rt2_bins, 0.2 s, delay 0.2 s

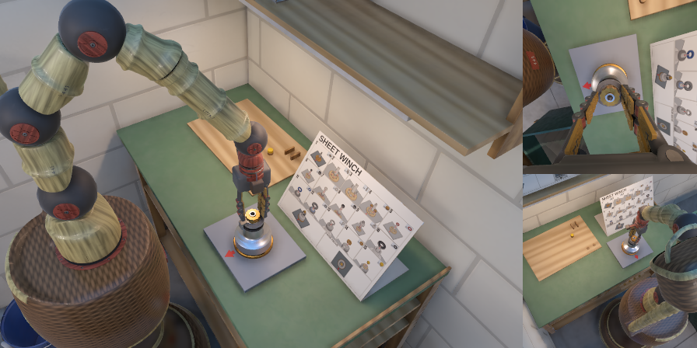R 459 -102 166, 0 0 -100, 100 -9 0, 49. Base. Camera 128 -777 1104, 33 61 -72, 88 -47 0

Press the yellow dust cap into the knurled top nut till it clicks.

0 130 129 141 129 126 126 161 128 128 128
